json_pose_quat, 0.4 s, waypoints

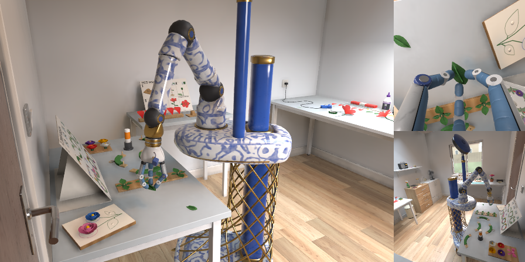R 271 370 82, 7 12 -99, 98 -20 4, 24, tips 0 -19 146, 17 10 146, -18 10 146. Base. Camera 30 1330 595, 7 -95 -30, -100 -7 0
{"arm": {"position": [0.271, 0.370, 0.082], "rotation": [0.025, -0.773, -0.631, -0.063], "gripper": 0.024, "thumb": [0.000, -0.019, 0.146], "index": [0.017, 0.010, 0.146], "middle": [-0.018, 0.010, 0.146]}, "base": [0.000, 0.000, 0.000]}

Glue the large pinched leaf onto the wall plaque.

{"arm": {"position": [0.325, 0.450, 0.083], "rotation": [0.028, -0.891, -0.451, -0.041], "gripper": 0.020, "thumb": [0.000, -0.018, 0.146], "index": [0.015, 0.009, 0.146], "middle": [-0.016, 0.009, 0.146]}}
